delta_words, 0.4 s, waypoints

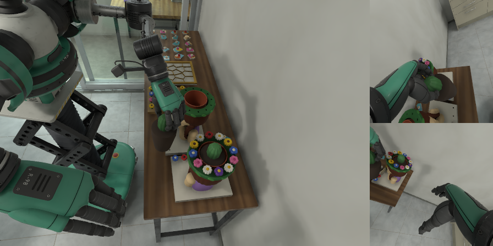R -137 360 103, 0 100 0, 100 0 -6, 96, tips 15 -12 123, 21 106 124, 4 106 125, -13 107 122, -28 104 102. L -19 478 390, -1 100 -1, -61 0 79, 38, tips 15 -20 124, 21 -72 125, 4 -72 126, -12 -66 122, -27 -68 110. Base. Camera 814, 7 77 63, 100 -10 0

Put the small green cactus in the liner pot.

R up 1 L right 48 up 80 away 119 ccw 6 close 15t501489498i500507499m500504499r500500500l500500500 B500500500
